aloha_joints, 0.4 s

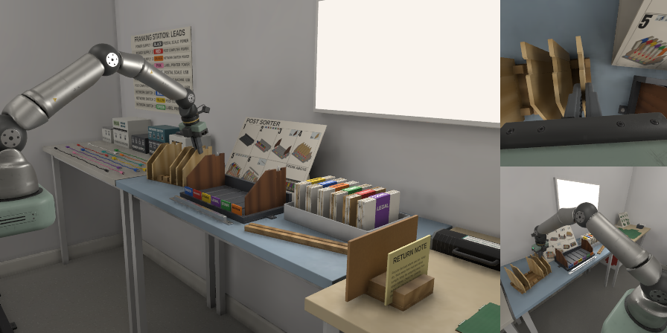R joints -12 51 1 66 -1 45 -2, 744 163 938, 29 8 -95, 26 -97 0, 5. Torso joints 527. Base. Camera -130 -1314 1238, 60 78 -21, 79 -61 0
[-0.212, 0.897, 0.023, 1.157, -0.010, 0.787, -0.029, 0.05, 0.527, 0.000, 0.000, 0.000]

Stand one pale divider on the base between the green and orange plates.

[-0.211, 0.864, 0.025, 1.136, -0.009, 0.840, -0.030, 0.00, 0.527, 0.000, 0.000, 0.000]
